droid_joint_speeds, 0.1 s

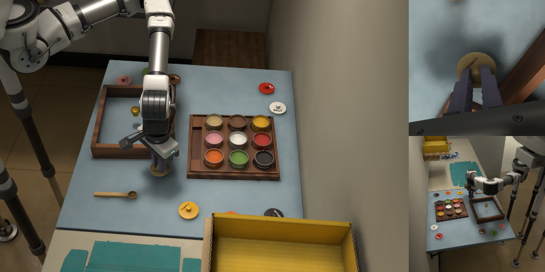R joints -31 100 101 129 89 75 47, 556 -198 48, 0 0 -100, -59 80 0, 12. Torso joints 659. Base. Camera 573 -954 1026, 9 65 -75, 99 -11 2

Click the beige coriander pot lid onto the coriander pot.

[-0.41, 0.15, -0.29, -0.20, -0.34, 0.16, 0.62, 0.94, -0.001, 0.000, 0.000, 0.00]
